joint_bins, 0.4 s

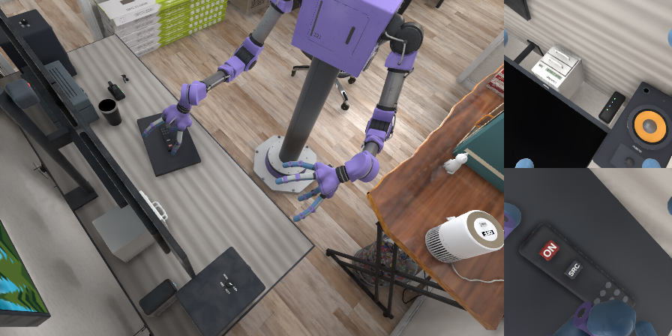R joints 19 15 84 27 -92 149, 694 -449 53, 42 -27 -87, -55 -84 0, 172, tips 0 -96 179, 110 0 179, 0 95 179, 26 0 113. L joints 19 17 100 -151 92 112, 693 192 242, 53 -63 -57, -37 44 -82, 195, tips 0 110 179, 110 0 179, 0 -110 179, -110 0 179. Camera 1205 226 1209, -45 -19 -87, -54 83 10

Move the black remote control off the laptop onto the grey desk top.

127 127 124 124 134 126 223 128 128 128 128 128 128 128 128 128 128 128 128 128 128 128 128 128 128 255 128 128 128 128 128 128 128 128 128 128 128 128
